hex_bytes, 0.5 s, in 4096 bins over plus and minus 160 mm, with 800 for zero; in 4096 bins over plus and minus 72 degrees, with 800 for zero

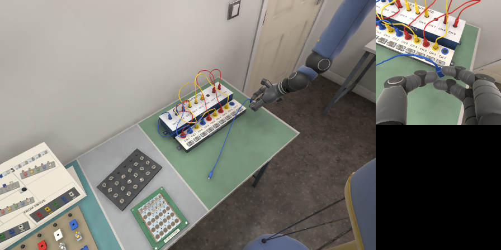R 301 791 751, -47 82 33, 55 -3 84, 0, tips 0 -12 160, 15 16 162, -15 0 156. Base. Camera 921, -3 79 62, 100 4 0

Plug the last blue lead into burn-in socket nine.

8C896CAA991A8D99EAFFF80088479D8007987B38007A07C5801800801
